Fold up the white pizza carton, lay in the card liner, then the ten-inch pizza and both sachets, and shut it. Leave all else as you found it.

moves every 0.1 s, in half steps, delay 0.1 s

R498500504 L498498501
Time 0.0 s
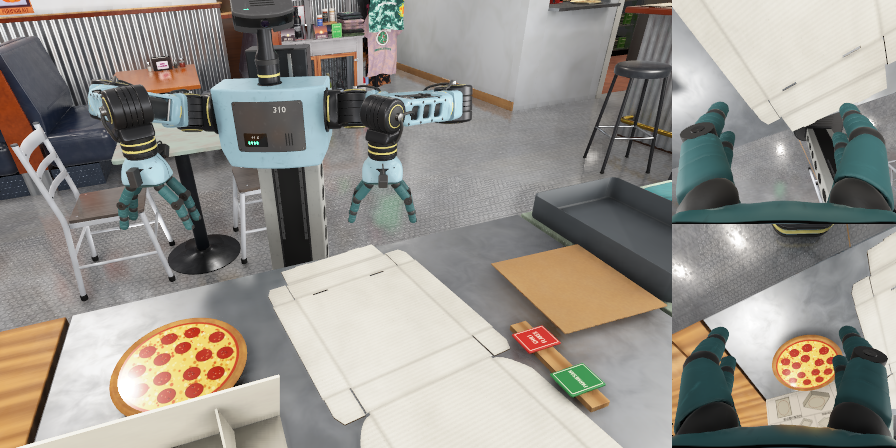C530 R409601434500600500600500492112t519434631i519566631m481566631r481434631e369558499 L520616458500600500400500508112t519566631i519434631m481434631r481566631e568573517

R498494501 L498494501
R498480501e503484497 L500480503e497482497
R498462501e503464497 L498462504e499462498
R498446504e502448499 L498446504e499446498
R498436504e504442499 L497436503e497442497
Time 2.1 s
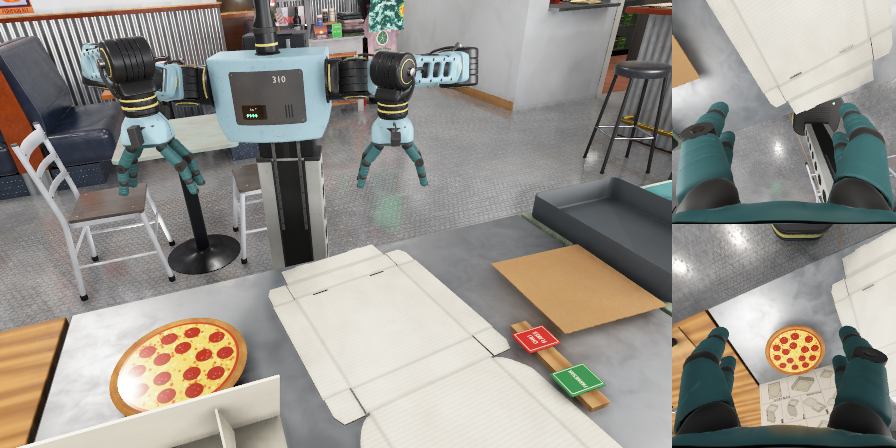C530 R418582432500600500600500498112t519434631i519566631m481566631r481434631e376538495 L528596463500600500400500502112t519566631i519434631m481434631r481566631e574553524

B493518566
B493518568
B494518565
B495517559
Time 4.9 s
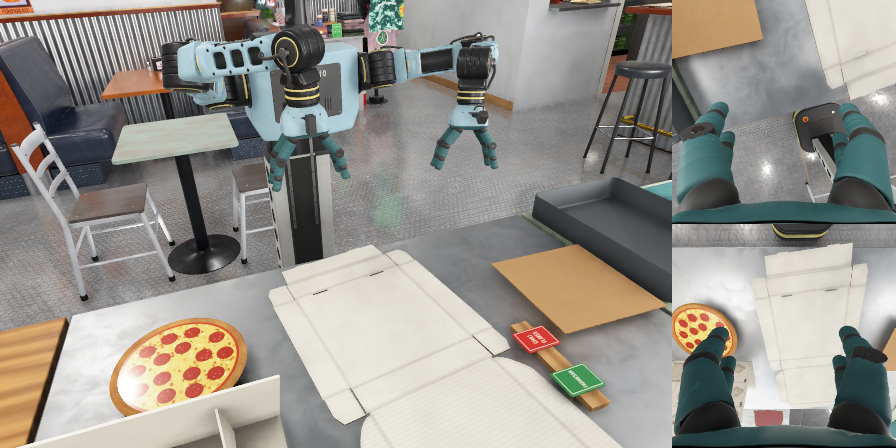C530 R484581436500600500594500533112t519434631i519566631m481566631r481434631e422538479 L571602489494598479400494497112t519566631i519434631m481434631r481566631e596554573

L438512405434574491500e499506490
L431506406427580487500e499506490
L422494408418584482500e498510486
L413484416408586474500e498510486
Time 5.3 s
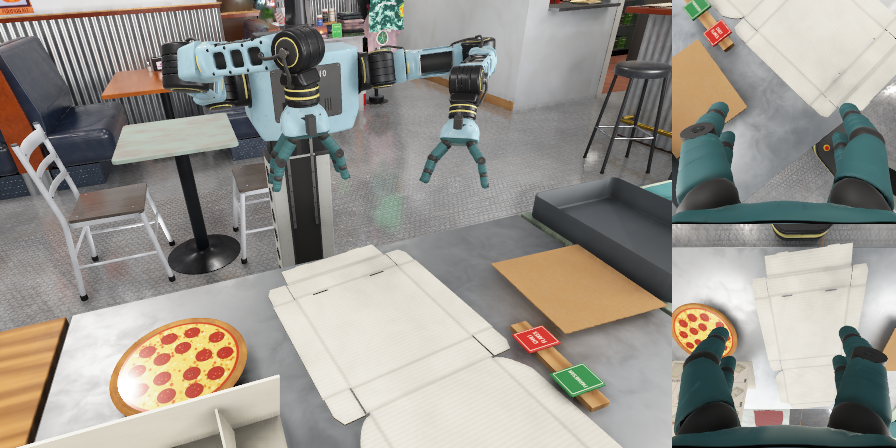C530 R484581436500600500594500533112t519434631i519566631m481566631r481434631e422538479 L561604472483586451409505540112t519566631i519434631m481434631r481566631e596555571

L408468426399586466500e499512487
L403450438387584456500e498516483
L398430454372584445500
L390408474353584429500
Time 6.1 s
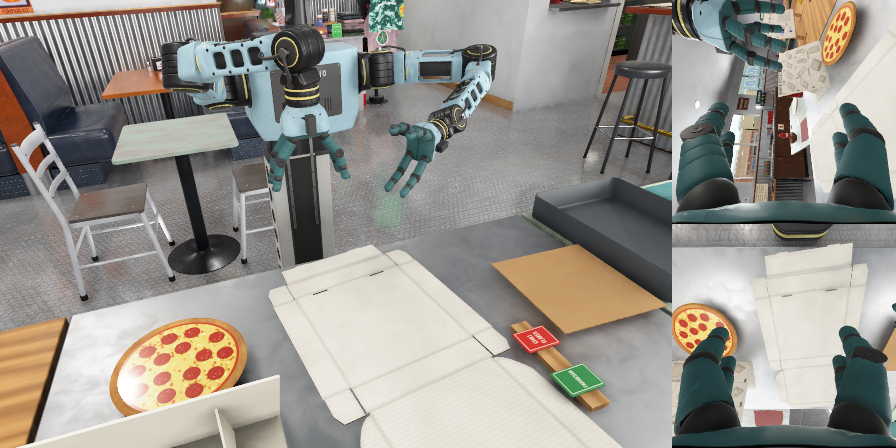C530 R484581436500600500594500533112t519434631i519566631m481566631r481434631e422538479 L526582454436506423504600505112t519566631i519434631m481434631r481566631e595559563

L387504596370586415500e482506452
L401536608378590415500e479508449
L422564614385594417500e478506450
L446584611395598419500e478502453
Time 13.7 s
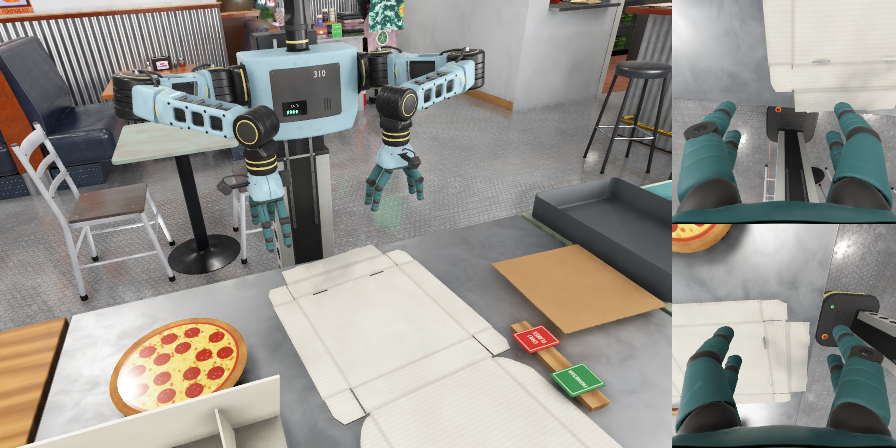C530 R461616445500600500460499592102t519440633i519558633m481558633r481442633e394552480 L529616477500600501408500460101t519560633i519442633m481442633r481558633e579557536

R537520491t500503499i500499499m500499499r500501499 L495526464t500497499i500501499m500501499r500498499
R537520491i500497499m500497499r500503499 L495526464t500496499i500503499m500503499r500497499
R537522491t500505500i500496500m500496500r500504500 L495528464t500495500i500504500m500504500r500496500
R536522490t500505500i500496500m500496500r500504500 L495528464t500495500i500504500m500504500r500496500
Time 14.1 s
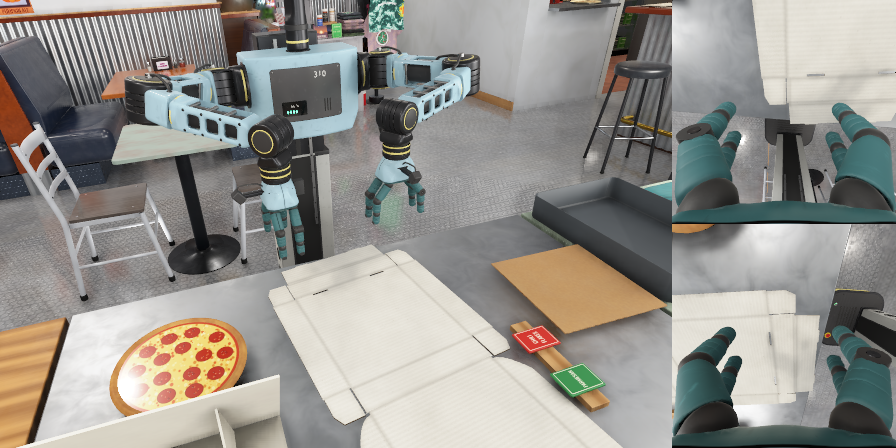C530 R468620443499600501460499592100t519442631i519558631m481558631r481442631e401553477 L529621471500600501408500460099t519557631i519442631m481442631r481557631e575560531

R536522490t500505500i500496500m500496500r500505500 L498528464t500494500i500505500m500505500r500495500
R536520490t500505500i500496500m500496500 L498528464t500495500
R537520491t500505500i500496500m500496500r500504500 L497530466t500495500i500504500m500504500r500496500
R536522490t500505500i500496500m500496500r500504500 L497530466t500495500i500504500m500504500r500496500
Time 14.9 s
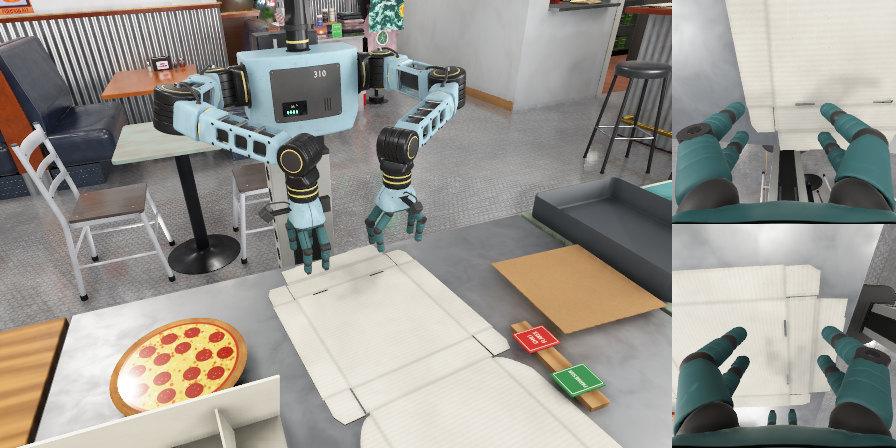C530 R481628438499600501461499592076t519454631i519546631m481546631r481451631e415558475 L528632457500600501408500460077t519545631i519452631m481451631r481548631e565566524

R531526486t500505500i500496500m500496500r500504500 L503534473t500495500i500510500m500509500r500495500
R527528485t500505500i500496500m500496500r500505500 L503530479t500495500i500505500m500504500r500495500
R524530485t500505500i500496500m500496500 L502522485i500505500m500505500r500495500
R522532483t500505500i500496500m500496500r500505500 Li500503500m500503500r500495500
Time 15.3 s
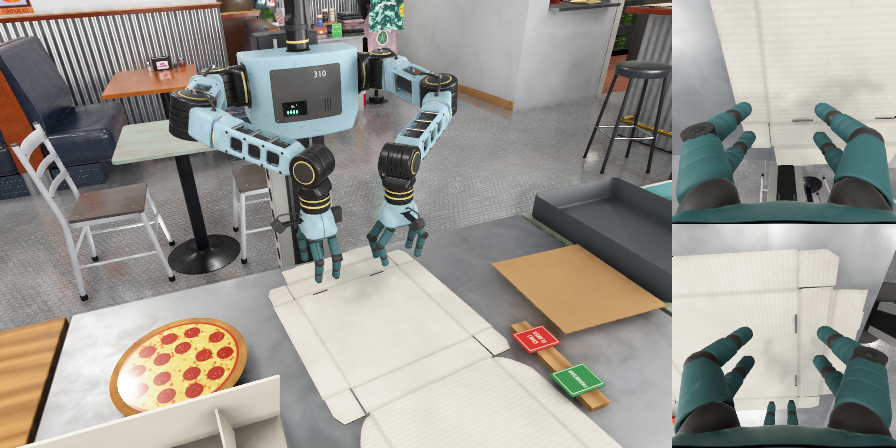C530 R486633435500600501460499592065t519460631i519542631m481542631r481458631e423561475 L528639452500600501408500460063t519539631i519459631m481460631r481542631e559569521

R521532484t500505500i500495500m500495500r500505500 L499504498t500497500i500505500m500505500r500495500
R516526488t500505500i500495500m500495500r500505500 Lt500492499i500511499m500511499r500489499
R512520492i500495500m500495500r500505500 Lt500501500i500501500m500501500r500499500
R506510495i500495500m500495500r500505500 Lt500503500m500498500
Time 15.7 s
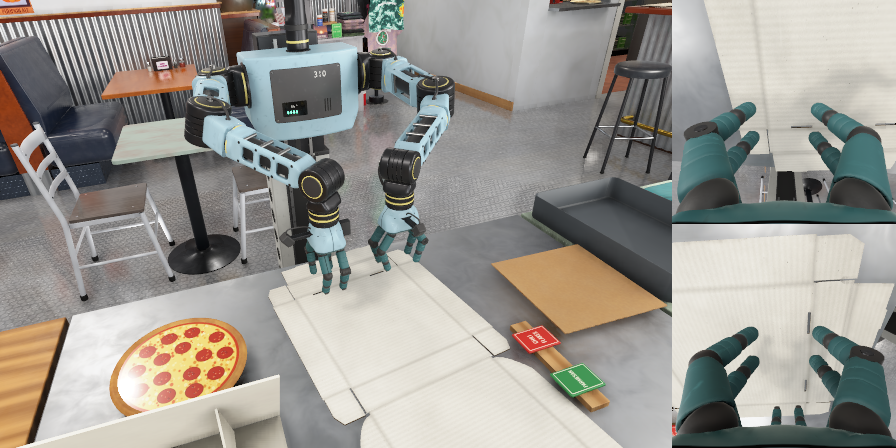C530 R490639432500600501460499592054t519467631i519537631m481537631r481464631e430566476 L529640451500600500408500460053t519534631i519465631m481465631r481536631e558570520

Rt500503499i500496499m500496499r500504499 L500498503
Rt500508499i500488498m500488498r500512498
Rt500503499i500496499m500496499r500504499
Rt500498500i500501500m500501500r500499500
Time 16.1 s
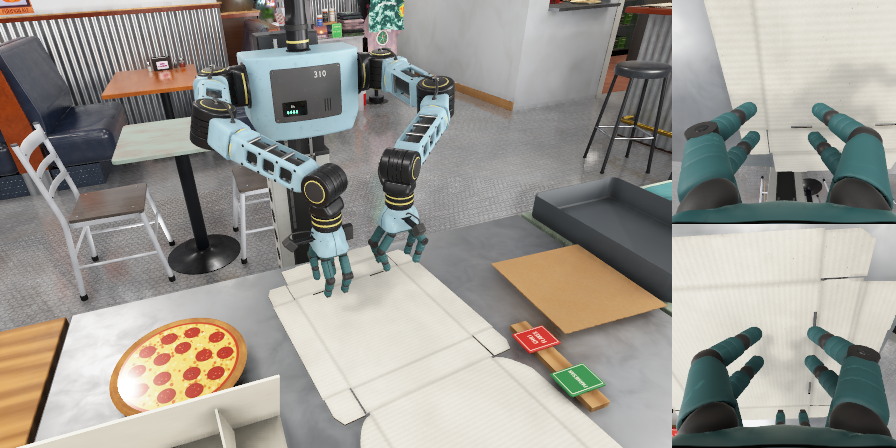C530 R491640431500600500460500592043t519471630i519531631m481531631r481470631e431567476 L529640451500600500408500460057t519537631i519464631m481464631r481537631e558570521

Rt500495501i500504501m500504501
R500510503 L500510503
R500532503 L501530502
R501550502 L501550502
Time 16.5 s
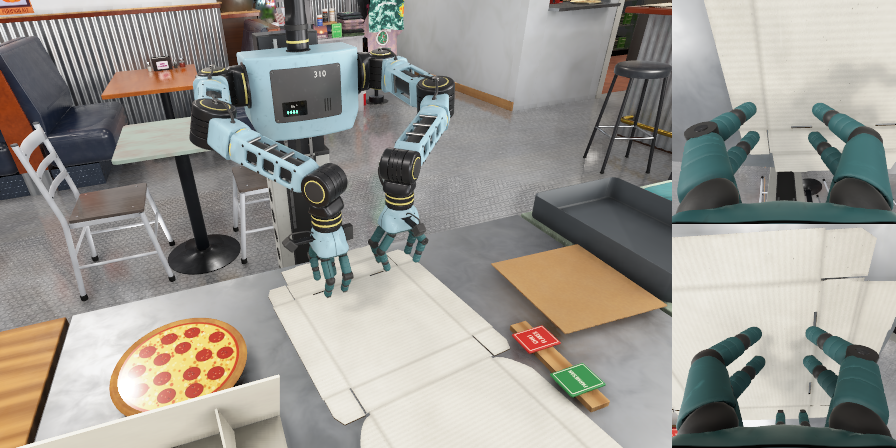C530 R491640431500600500460500592045t519469631i519531631m481531631r481470631e431567476 L529641451500600500408500460057t519537631i519463631m481463631r481537631e558570520

R500558500 L503558500
R500554500 L501556502
R498544501 L500544500
R498528507 L500528506
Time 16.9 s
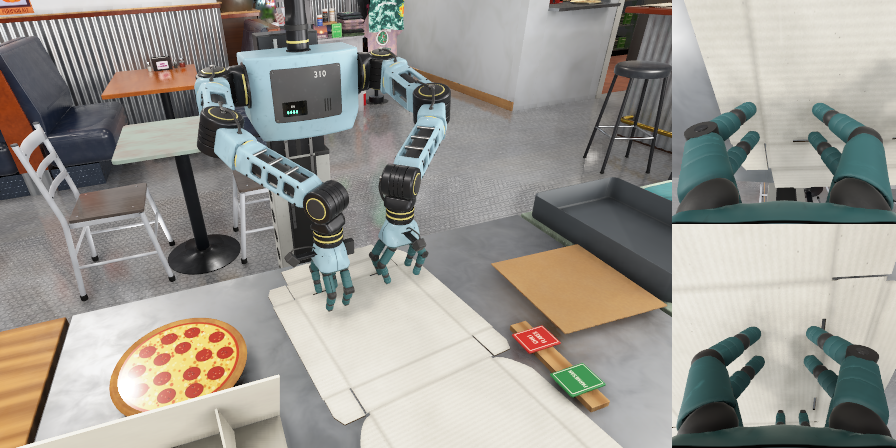C530 R491650431500600501460499592046t519468631i519531631m481531631r481469631e434572478 L529650451500600501408500460058t519537631i519463631m481463631r481537631e555575520

R498514513 L496514511
R494510524500502500500 L497508521500502500500
R493510535t500502500 L495508531500504500500
R491510548502504499500t500503500m500504501 L494508542
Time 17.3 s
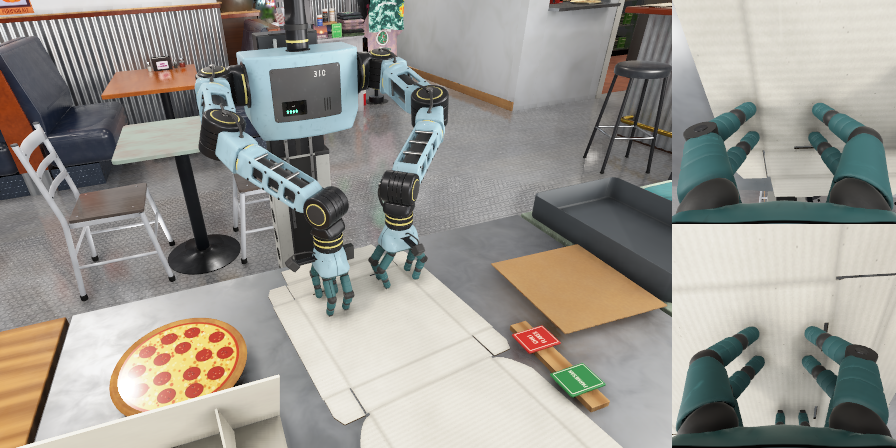C530 R491652432500600499461500592047t519466631i519529631m481528631r481469631e434573478 L529652452500600500408500461058t519537631i519463631m481463631r481537631e555576520

R489508557502504499500t500504500i500504501m500505501 L494508553500504500500m500499500
R487508567503506500500i500505501m500507501 L493508559501504502500
R485508571t500504500m500507501 L492508563501506502500
R485508571503506500500i500506501m500507501 L492508563r500498500
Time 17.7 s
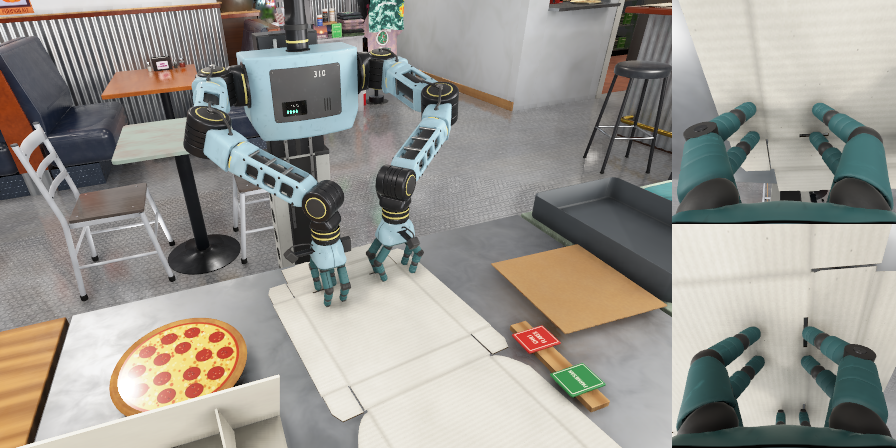C530 R490652440500600499463501593043t519469631i519527630m481529630r481469631e427571476 L528652459500600499407500463058t519537631i519463631m481464631r481538631e563575524

R487508570i500506501 L492508563503506500500i500499500
R487508567503506500500i500507501e476488497 L492508560
R487508562m500506501 L494508553501504502500
R491508550501504502500i500507501 L494508545501504502500m500499501r500498501
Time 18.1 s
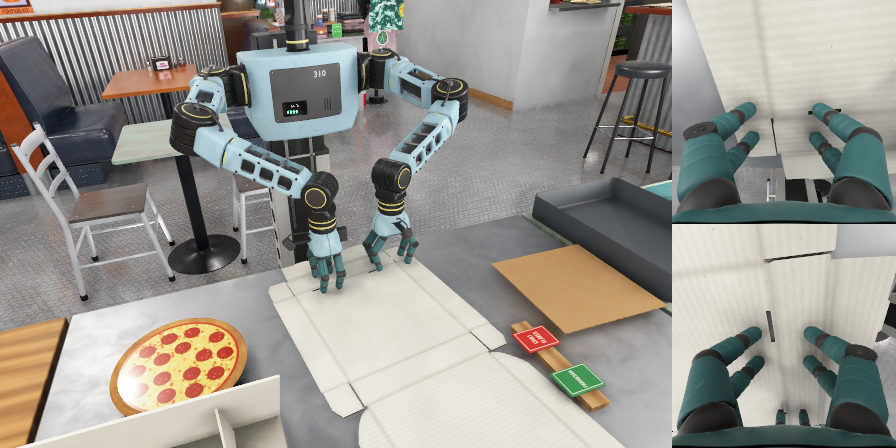C530 R488652451500600499466501594043t519469631i519529631m481530631r481469631e420568475 L526652469500600500406500466058t519537631i519463631m481463631r481537631e569574528

R493508538t500501500i500507501m500506501 L496508535m500498501
R496504525t500499500 L497504524
R496496514 L499496514
R499484493 L502484496
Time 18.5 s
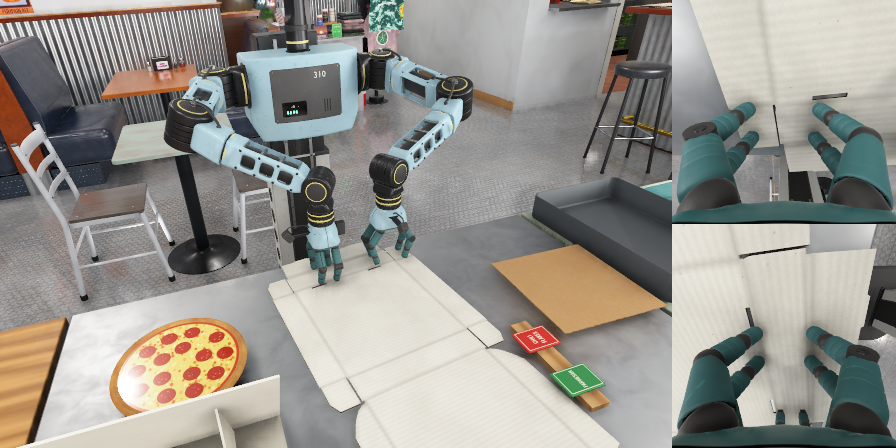C530 R487652458500600500467500595045t519470631i519531631m481532631r481469631e419567475 L525652475500600500405500468059t519537631i519463631m481463631r481536631e572574530

R504468465500498500500t500499500m500504501 L506468471500496500500
R511464434499496498500i500499500m500499500 L508464442m500501500r500501500
R516476412500494500500i500496500m500496500 L511476421499494498500
R516490409500494500500m500495499 L510490417499494498500
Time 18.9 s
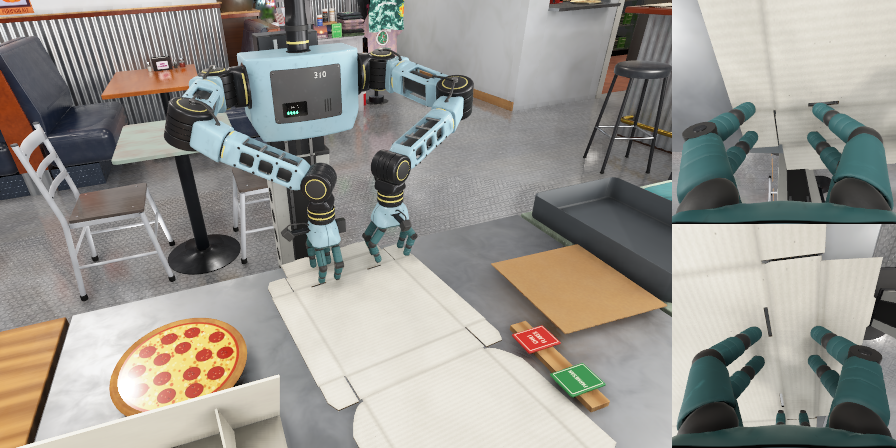C530 R487648453500600500466500594050t519469631i519536632m481536632r481469631e419566475 L526649470500600500406500466059t519537631i519462631m481462632r481536632e571572529

R514496422500494500500 L510496430499492498500
R509498450499494498500 L506498455
R503498476 L503498479
hold
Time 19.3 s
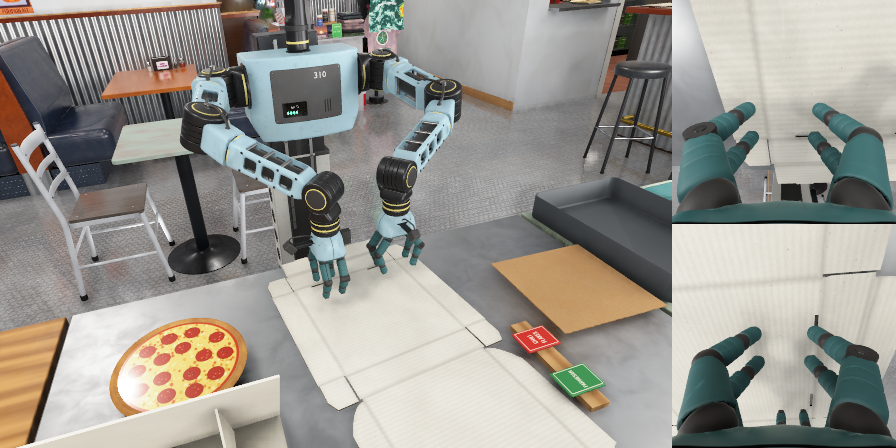C530 R490647439500600501463499593047t519469631i519532632m481532631r481469631e427568476 L528648458500600501407500463059t519537631i519462631m481462631r481537631e563573523

hold
hold
hold
hold
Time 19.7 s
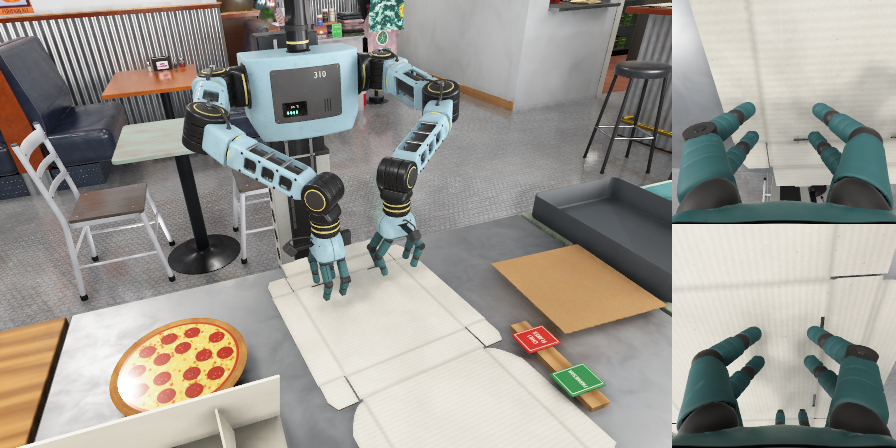C530 R490647438500600501462500593047t519469631i519532632m481531631r481469631e427569476 L528647457500600500407500462059t519537631i519462631m481462631r481537631e562573523

R503500482 L501498486500498500500
R505498463498498501500 L502498469
R506500458500496500500 L502500463500496500500
R505502466 L501502470498496501500
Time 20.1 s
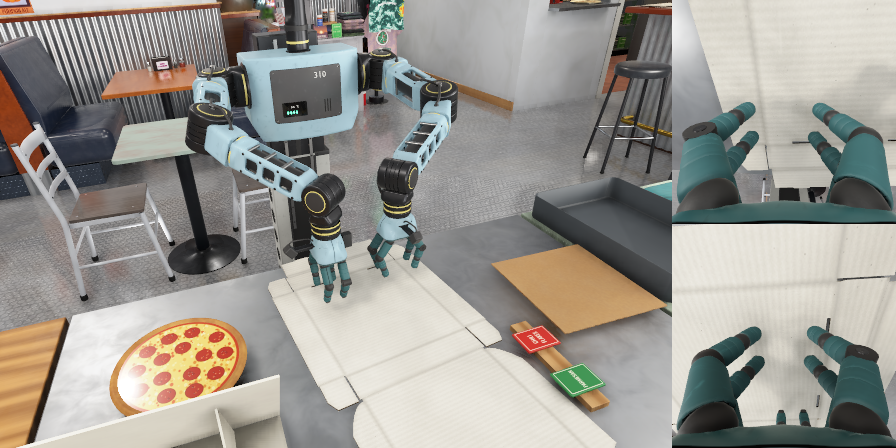C530 R490647435500600500462500592047t519469631i519532632m481531631r481469631e430569476 L528647454500600500408500462059t519537631i519462631m481462631r481537631e560574522

R503514482499496498500 L501514483
R500526494497498500500 L500526494
R498532501 L501532502
R500528503 L500530503
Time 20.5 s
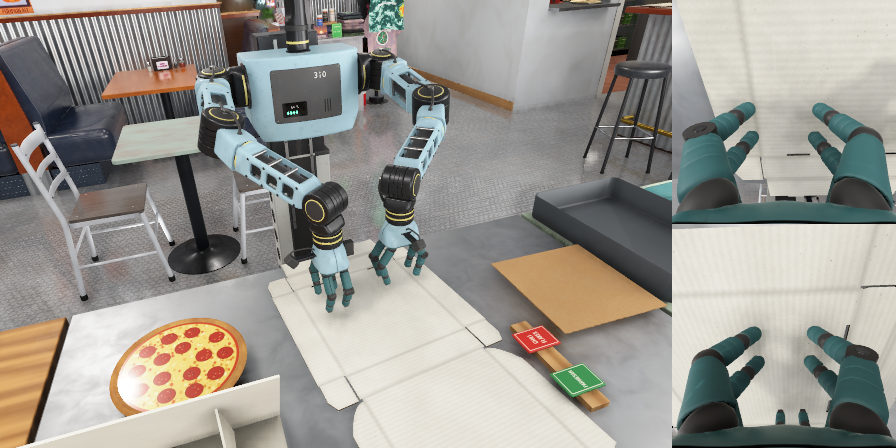C530 R491650430500600501460499592047t519469631i519532632m481531631r481469631e435572478 L529650450499600500408500460059t519537631i519462631m481462631r481537631e555575520

R499518508 L499520508
R496510517 L498510515
R497510530500502500500 L497510527500502500500
R494510542502504499500i500502500 L496510538
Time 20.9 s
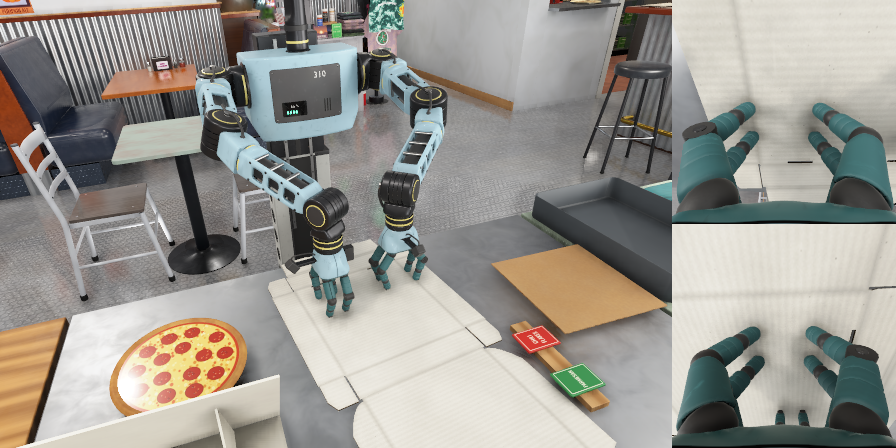C530 R491652431500600500460500592046t519468631i519530631m481531631r481469631e435574478 L529652451500600500408500460059t519537631i519462631m481463631r481537631e554577520

R492510555502506499500t500502500m500502501 L495510549500504500500
R489508566i500505501m500503501 L493508559500506500500i500501500r500499500
R488508572503506500500t500503500i500506501 L493508565
R487508576503506500500i500506501m500506501 L494508566503506500500
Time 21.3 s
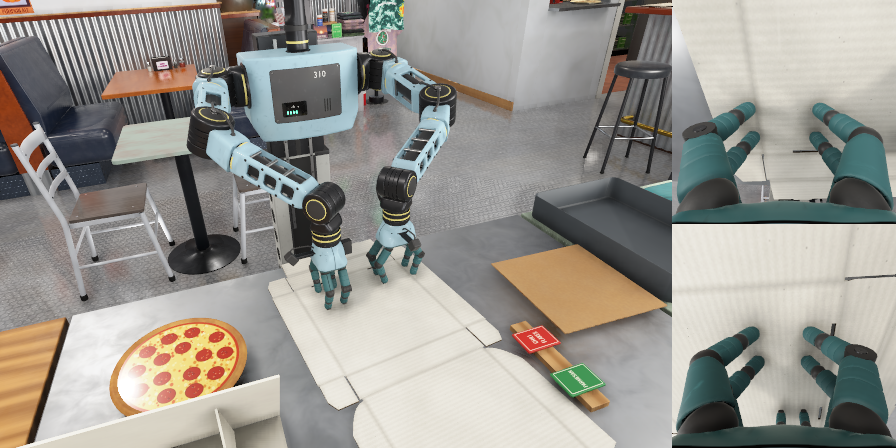C530 R490652438500600499462501593044t519467631i519527630m481527630r481469631e428571476 L528652457500600499407500462059t519537631i519462631m481464631r481538631e561576523

R487508573503506500500t500502500i500507501m500507501 L496508565503506500500r500498500e538492525
R488508572503506500500i500505501m500507502 L494508563501506502500e535488522
R489508566m500507502 L493508559m500498500e531490520
R490508559501504502500i500506501 L495508552500504500500e524500519
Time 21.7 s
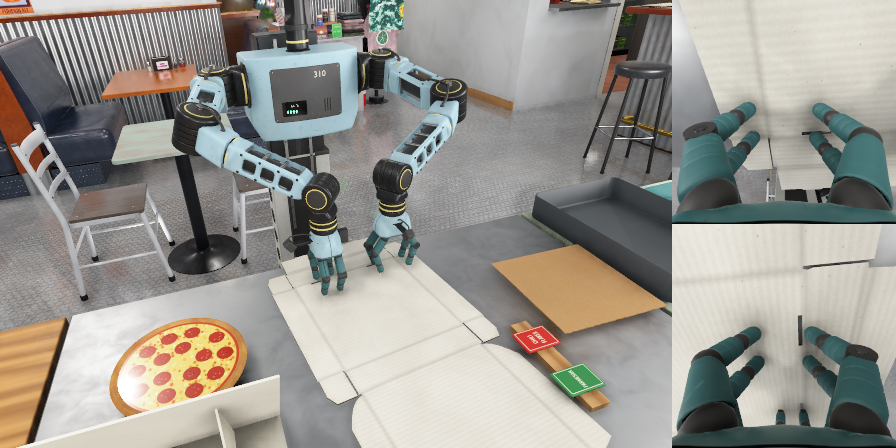C530 R488652450500600499465501594044t519469631i519529630m481529630r481469631e421568475 L527652467500600500406500466058t519537631i519463631m481464631r481538631e569574527

R491510545501504502500 L496508541e518502514
R494508532m500507501 L498508528m500498501
R497500521t500499500m500508501 L499500520503502500500
R498490507m500509501 L501490507
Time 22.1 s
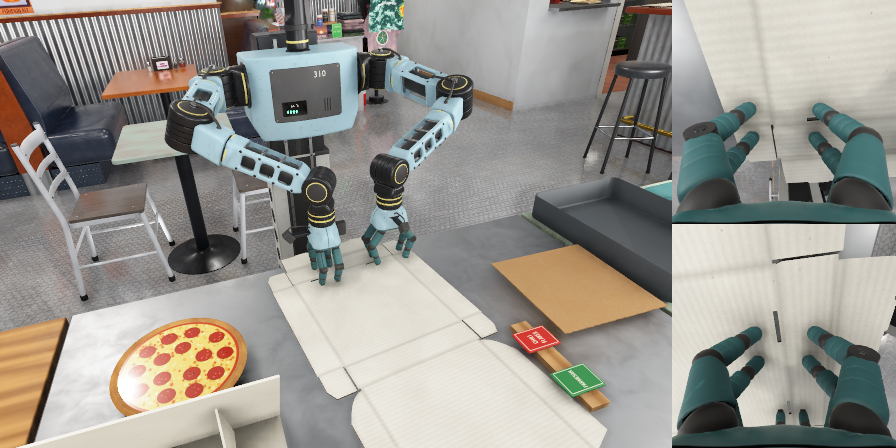C530 R487652458500600500468500595047t519469631i519532631m481529631r481469631e419567475 L526652474500600499406500467058t519537631i519463631m481463631r481537631e572573530

R503476482500498500500 L502476485501498502500r500499501
R506464455500496500500i500498500m500502500 L504464462500496500500
R509470428500494500500i500497500m500496500 L506470437500494500500m500501500r500501500
R513484409500492500500m500495499 L507482420500492500500
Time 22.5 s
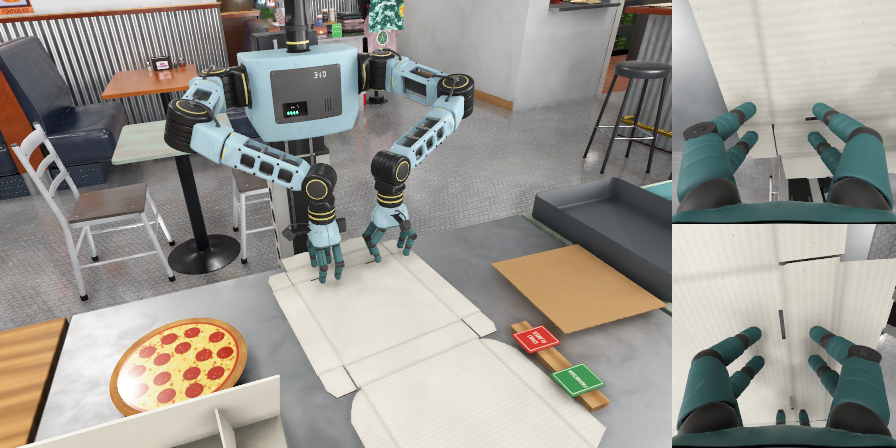C530 R487649455500600500467500594049t519469631i519534631m481537632r481469631e419566475 L526649472500600500406500467058t519537631i519463631m481461632r481536631e572572529

R515496399499492498500 L509494410497492500500
R515500399499494498500 L510498409497492500500
R512498417497494500500 L509498425497494500500
R510498438497494500500m500499500 L506498447499494498500
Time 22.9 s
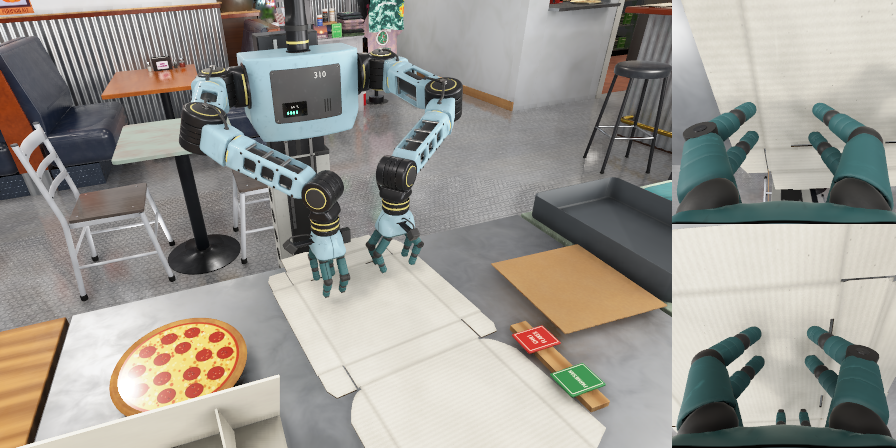C530 R490647438500600501463499593047t519469631i519532631m481532631r481469631e427569476 L528647457500600501407500463058t519537631i519463631m481462631r481537631e562573523

R505498466 L503498470
hold
R500500497497498500500
hold
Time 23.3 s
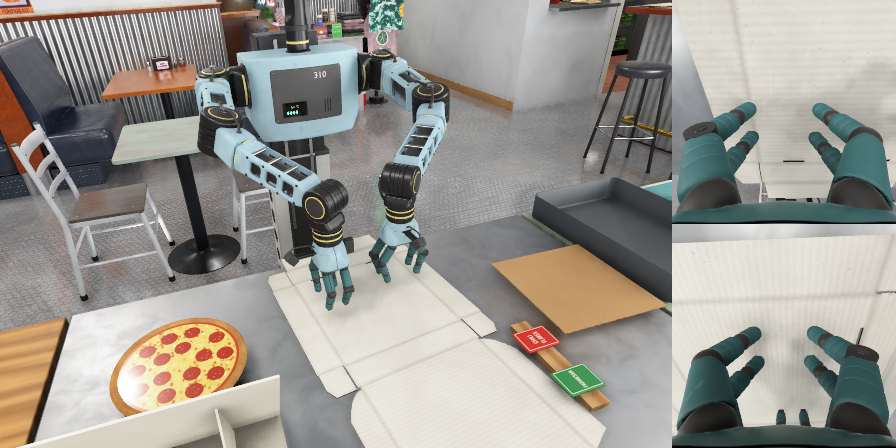C530 R491647430500600501460499592047t519469631i519532631m481531631r481469631e434571477 L529647450500600501408500460058t519537631i519463631m481462631r481537631e555574520

hold
hold
R485494508499488493500 L507490526498496515500t500497500i500504500m500504499r500496500
R472488514498474483500i500499500 L515478553495494531500t500494500i500509499m500509499r500491499
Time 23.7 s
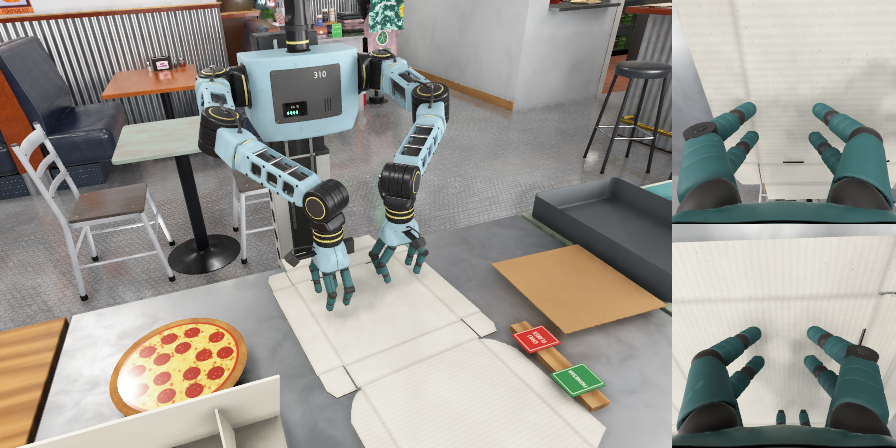C530 R491647430500600500460500591047t519469631i519532631m481531631r481469631e435571477 L529647450500600501408500460058t519537631i519463631m481462631r481537631e555574520

R463484522499466477500e405482485 L522470574494494542500t500497500i500504500m500503500r500496500
R462482523499462474500e409484490 L523466581494494545500t500493500i500509499m500509499r500491499
R462482523500462476500e414490499 L522466582496494546500t500501500i500497500m500498500r500502500
R462484520500460476500t500501500i500498499m500498500r500501500 L522468579496492546500t500501500i500497500m500499500r500502500
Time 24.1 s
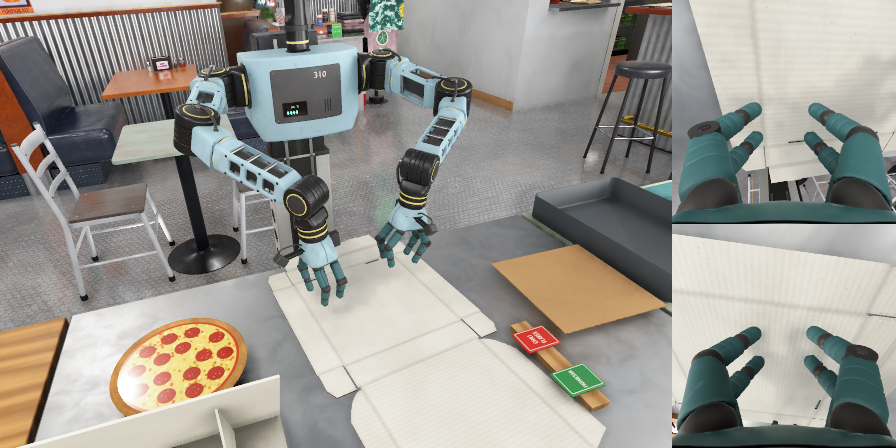C530 R487645432511599500445506583046t519469631i519531631m481531631r481469631e420568475 L531643460480598496412480458046t519532631i519470631m481468631r481531631e573573530

R462484520499462474500i500499500m500499500 L522468579497492545500i500496501
R461484519500462473500 L520470581498494547500t500500501r500501500
R461484519500462473500 L516476582497494548500t500499500
R461484519500460476500 L509482583496494546500i500501500m500501500r500499500
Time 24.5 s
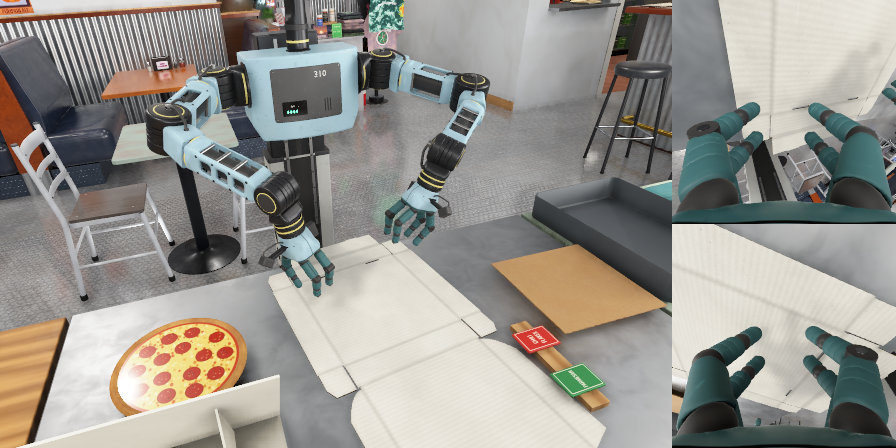C530 R480643435525597503429517568045t519470631i519530631m481530631r481470631e406568476 L534638473455589492422457455050t519533631i519467631m481468631r481532631e587575548

R463484519500462476500 L499494584496494546500t500496499i500507499m500507499r500494499
R463486519500462476500 L489506581496494544500t500499500i500501500m500501500r500500501
R462484517499462474500 L481516581498496531500t500495499i500507499m500507499r500493499
R462486517499462474500t500501500i500498500m500498500 L474522579500498518500t500500501i500500501m500499500r500500501
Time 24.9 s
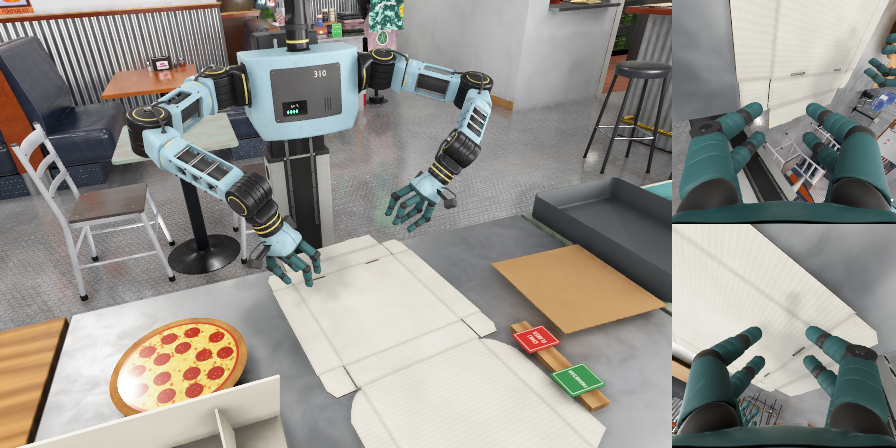C530 R474640438538592510418528550044t519470631i519530631m481530631r481470631e395570479 L534636487434574487438436454043t519530631i519471631m481471630r481530630e594578565

R462484517500462476500i500499500m500499500 L469524577t500497500i500506500m500505500r500495500
R463486519500460476500 L467528574t500500501i500501500m500500501r500500501
R463486519500460476500 L468538560i500499500m500499501
R463488519499460474500 L470550545t500499500i500501500m500501500r500499500
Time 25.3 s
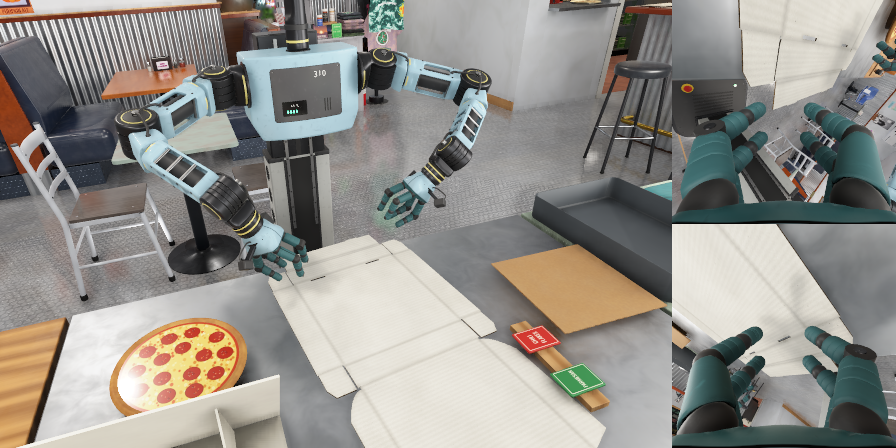C530 R468637441547586520414541530043t519470631i519529631m481530631r481470631e388572482 L529640500428568486444432453038t519528631i519474631m481474631r481527631e595578575

R463488522499462474500 L476550524i500499500m500499500r500500499
R464492523499462474500 L482542510r500500499
R467496526500462476500 L490526504r500501500
R470498529500462476500t500501500i500498500m500499500
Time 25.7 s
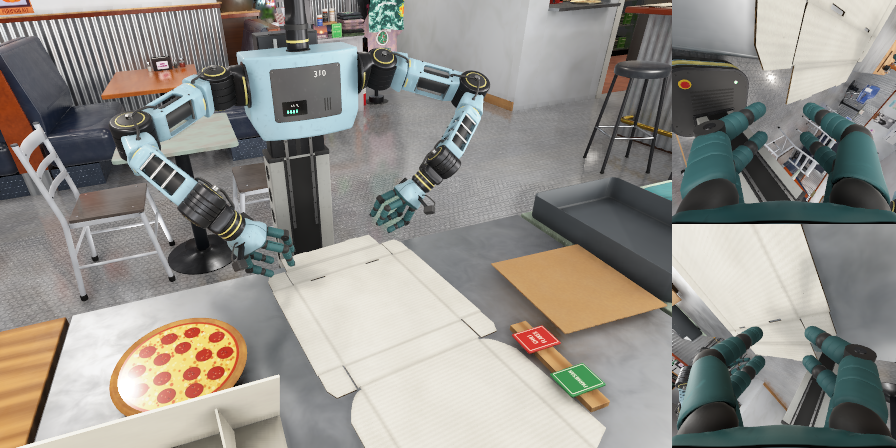C530 R462635445554578531416554509043t519470631i519529631m481530631r481470631e383574485 L525648505428568487444432453038t519527631i519473631m481473631r481527631e595581576

R472502532500462476500i500499500r500501501
R475506535500464476500
R478508535500474484500
R481510536501486492500r500501500
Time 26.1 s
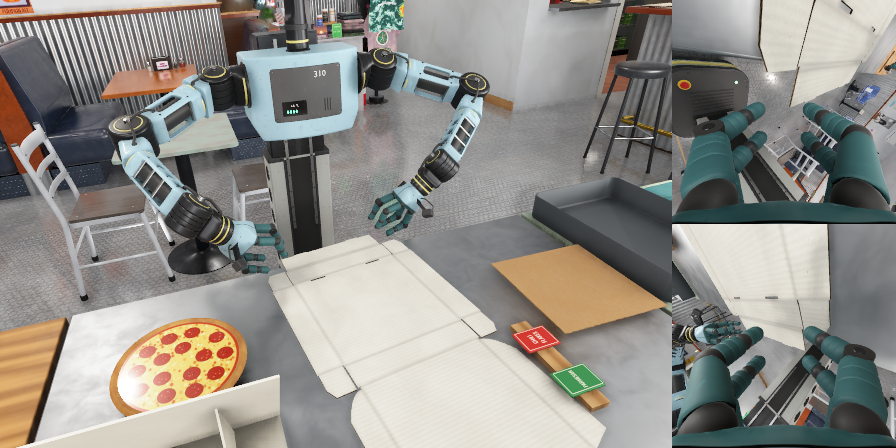C530 R457635451556570543425566491041t519471631i519529631m481529631r481470631e382577487 L524649505428568487444432453038t519527631i519473631m481472631r481528631e595581576

R479510537
R480510538
R480510538
R480510538t500501500i500498500m500498500r500502500
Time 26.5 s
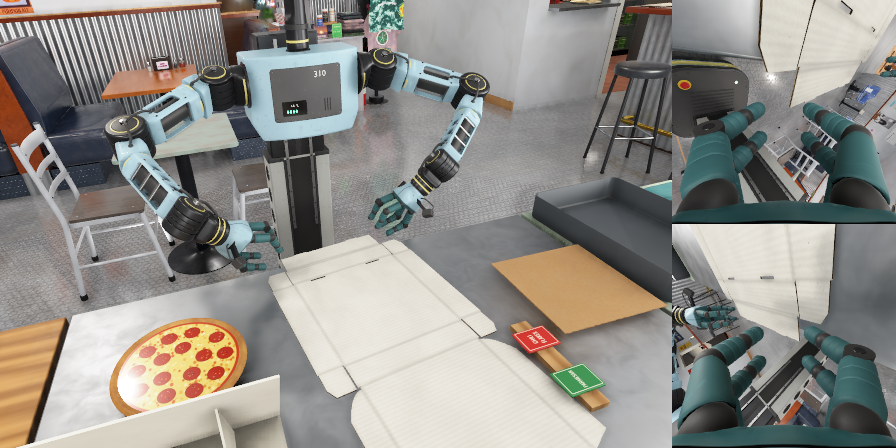C530 R454637457556568546428568486041t519471631i519529631m481529631r481471631e378578489 L524649505428568487444432453038t519527631i519473631m481472631r481528631e595581576

R480512538i500499500m500499500r500501500
R480512538
R483514536
R483518536
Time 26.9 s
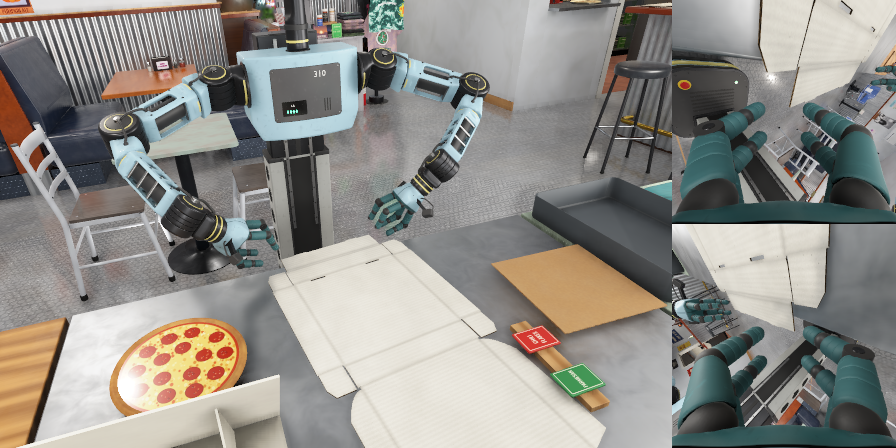C530 R450639463556568546428568486039t519472631i519528631m481528631r481472631e373577493 L524649505428568487444432453038t519527631i519473631m481472631r481528631e595581576

R488522532
R493526528
R499532523
R503534519t500501500m500499500r500501500
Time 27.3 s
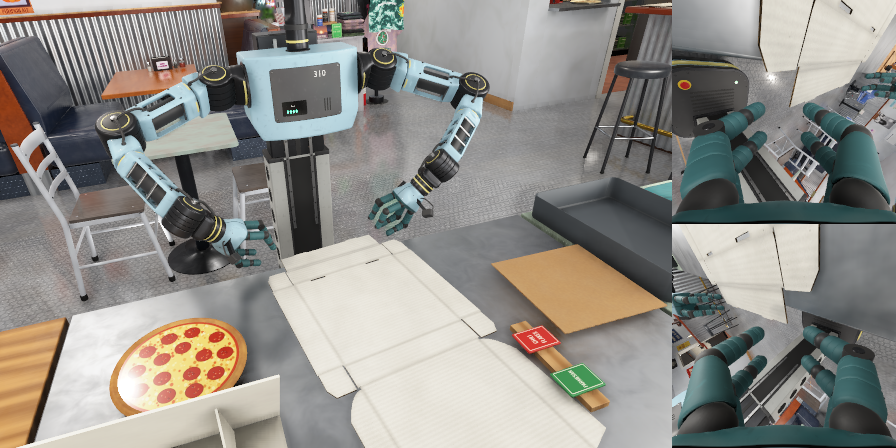C530 R448643469556568547428568487039t519472631i519528631m481528631r481472631e370577496 L524649505428568487444432453038t519527631i519473631m481472631r481528631e595582576

R505530514
R504524510e508502493
R502514506
hold
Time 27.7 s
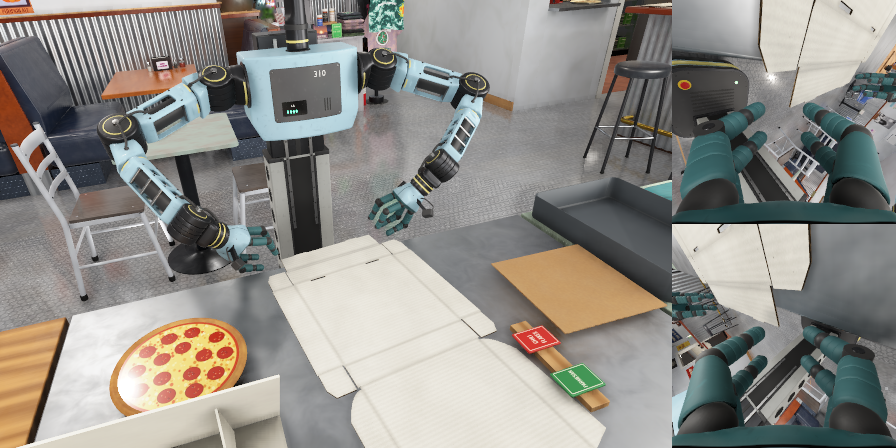C530 R449649471556568547428568487039t519473631i519528631m481527631r481473631e370579496 L524649505428568487444432453038t519527631i519473631m481472631r481528631e595581576

hold
hold
R516514510 L488516495
R530528516i500499500r500501500 L474530488t500497500i500503500m500503500r500496500
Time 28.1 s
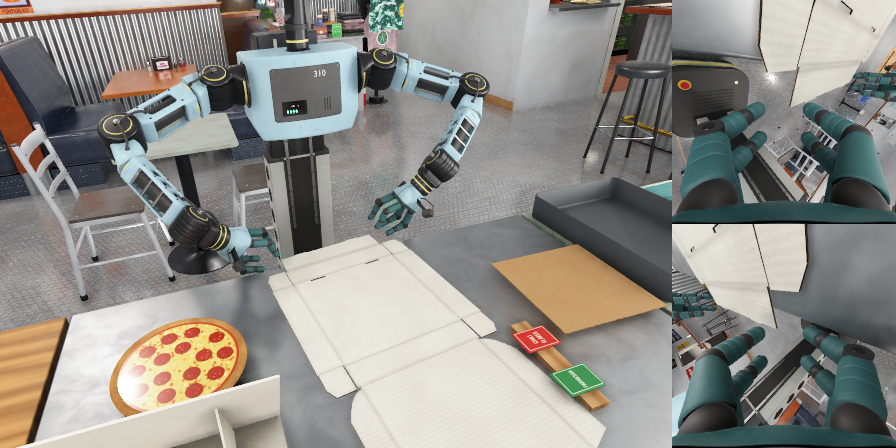C530 R449650471556568547428568487039t519473631i519528631m481527631r481473631e371578496 L524649505428568487444432453038t519527631i519473631m481472631r481528631e595581576

R538528520t500505499i500491498m500492498r500508498 L464530483t500494499i500509498m500509498r500491498
R537516518t500512497i500482495m500483495r500518495 L463516485t500496500i500504500m500504500r500496500e491514465
R537510515t500519494i500472489m500472489r500528489 L464506483
R536504514t500520492i500471487m500472487r500528487 L467502484t500494499i500509498m500509498r500491498
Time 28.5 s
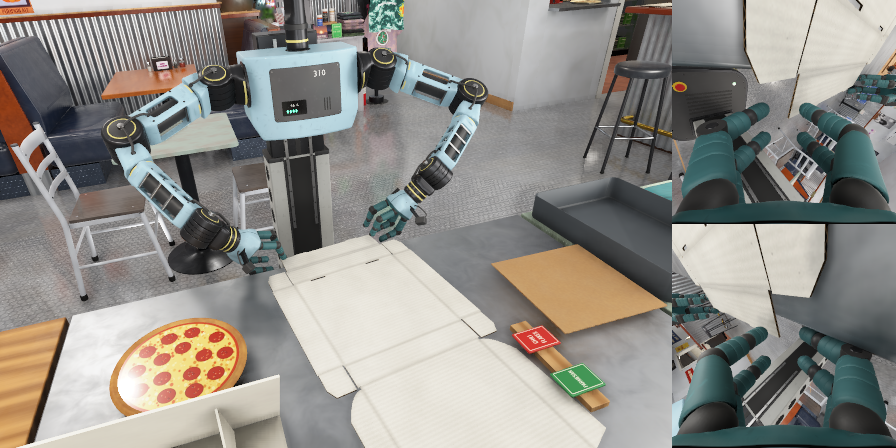C530 R454653474556569546428568487026t519478630i519521630m481521630r481480630e373581494 L519654503428568487444432453029t519523631i519478630m481478630r481522630e593585571

R536500514t500517493i500476488m500476488r500523488 L468500485t500496500i500503500m500503500r500497500
R534498515t500509498i500489496m500486495r500513495 L468498488t500496501i500504501m500508501r500495501
R525498513t500503501i500498501m500493499r500508498 L478498493t500497500i500502501m500502501
Rt500501501i500502503m500497500r500504500 L486498496t500496501i500498501m500503501r500497501
